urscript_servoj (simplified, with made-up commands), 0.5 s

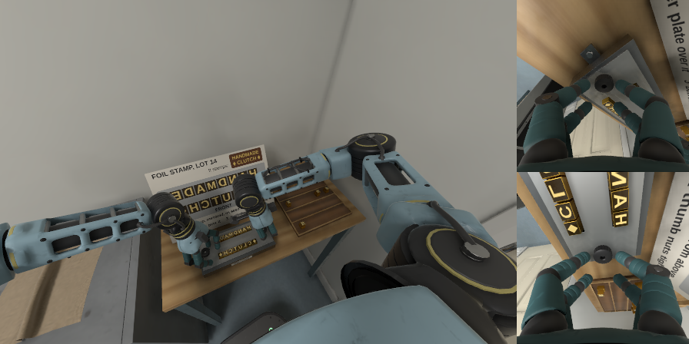R joints 79 47 -102 119 73 -93 90, 361 -204 907, -7 -28 -96, 97 -26 0, 33, tips 19 -25 131, 19 25 131, -19 23 131, -19 -24 131. L joints 92 21 -114 100 -77 58 26, 374 1 906, -20 -20 -96, 70 -71 0, 33, tips 19 24 131, 19 -25 131, -19 -24 131, -19 24 131. Torso joints 756. Base. Head -28 45. Camera 126 -39 1459, 62 -34 -71, -48 -88 0
right: servoj([1.3726, 0.8258, -1.7771, 2.0816, 1.2713, -1.6254, 1.5708])
right: rq_move(179)
right: set_thumb([0.019, -0.025, 0.131])
right: set_index([0.019, 0.025, 0.131])
right: set_middle([-0.019, 0.023, 0.131])
right: set_ring([-0.019, -0.024, 0.131])
left: servoj([1.6041, 0.3748, -1.9979, 1.7534, -1.3417, 1.0113, 0.4597])
left: rq_move(180)
left: set_thumb([0.019, 0.024, 0.131])
left: set_index([0.019, -0.025, 0.131])
left: set_middle([-0.019, -0.024, 0.131])
left: set_ring([-0.019, 0.024, 0.131])
set_torso([0.756])
set_base([0.000, 0.000, 0.0000])
set_head([-0.4968, 0.7846])

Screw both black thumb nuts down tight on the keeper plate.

right: servoj([1.5007, 0.9537, -1.9715, 2.3019, 0.9411, -1.3717, 0.4117])
right: rq_move(186)
right: set_thumb([0.019, -0.022, 0.131])
right: set_index([0.019, 0.022, 0.131])
right: set_middle([-0.019, 0.022, 0.131])
right: set_ring([-0.019, -0.022, 0.131])
left: servoj([1.7328, 0.3794, -2.1356, 1.9875, -1.8471, 0.8112, 2.2484])
left: rq_move(186)
left: set_thumb([0.018, 0.022, 0.131])
left: set_index([0.019, -0.022, 0.131])
left: set_middle([-0.019, -0.022, 0.131])
left: set_ring([-0.019, 0.022, 0.131])
set_torso([0.755])
set_base([0.000, 0.000, 0.0002])
